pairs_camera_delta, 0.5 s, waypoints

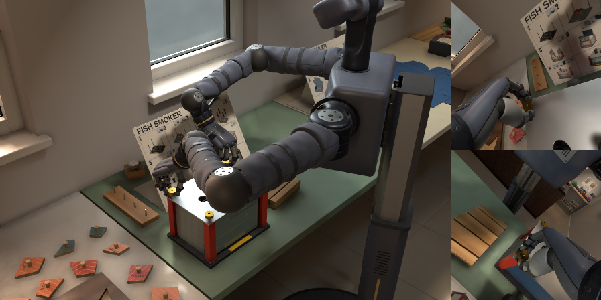R -1 33 1613, 2 85 53, 84 27 -46, 18, tips 15 31 124, 24 63 125, 6 64 125, -10 41 64, -21 39 58. L -156 118 1484, 2 85 52, 86 25 -44, 18, tips 16 -29 124, 24 -62 126, 6 -63 126, -10 -40 64, -21 -39 58. Base. Camera 1062, -1 -85 -53

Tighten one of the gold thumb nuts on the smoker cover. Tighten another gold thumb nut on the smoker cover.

R: position x=+0 y=+0 z=+0 rotation rx=+0.3 ry=+34.3 rz=+21.9 grip=-15 thumb thumb_x=+2 thumb_y=+14 thumb_z=-4 index index_x=-1 index_y=-8 index_z=-2 middle middle_x=+0 middle_y=-7 middle_z=-2 ring ring_x=+0 ring_y=+0 ring_z=-6 little little_x=+1 little_y=+1 little_z=-5 | L: position x=+0 y=+0 z=+0 rotation rx=+1.0 ry=+34.8 rz=+21.4 grip=-16 thumb thumb_x=+0 thumb_y=-14 thumb_z=-4 index index_x=-1 index_y=+8 index_z=-2 middle middle_x=+0 middle_y=+8 middle_z=-3 ring ring_x=+0 ring_y=+0 ring_z=-6 little little_x=+0 little_y=-1 little_z=-4 | base forward=+0 left=+0 turn_left=+0.0
